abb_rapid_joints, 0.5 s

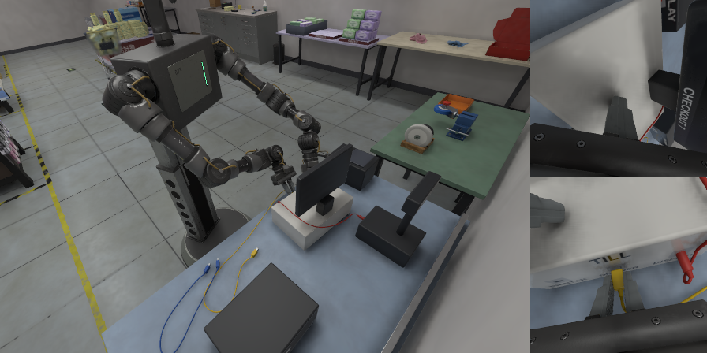R joints 39 -3 -81 68 5 -87 -83, 545 3 54, 56 -29 -78, -46 -89 0, 16. L joints 48 12 -54 61 -48 -21 -54, 644 13 116, 34 -56 -75, 29 -70 65, 0. Torso joints 894. Base. Camera 790 -741 871, -34 66 -67, 91 41 -6
T_ROB_R: MoveAbsJ [38.5,-2.5,-80.8,67.8,5.0,-87.4,-82.5], vmax, fine, tool0;
T_ROB_R: g_MoveTo 15.6;
T_ROB_L: MoveAbsJ [48.1,11.9,-54.1,61.2,-47.6,-21.4,-54.3], vmax, fine, tool0;
T_ROB_L: g_MoveTo 0.0;
Set_torso [893.5];
Set_base [0.0,0.0,0.0];

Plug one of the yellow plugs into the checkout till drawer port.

T_ROB_R: MoveAbsJ [39.2,-2.6,-78.9,65.8,4.1,-85.7,-83.6], vmax, fine, tool0;
T_ROB_R: g_MoveTo 0.0;
T_ROB_L: MoveAbsJ [48.4,10.9,-54.9,58.2,-47.0,-20.7,-55.6], vmax, fine, tool0;
Set_base [-0.1,0.0,0.0];
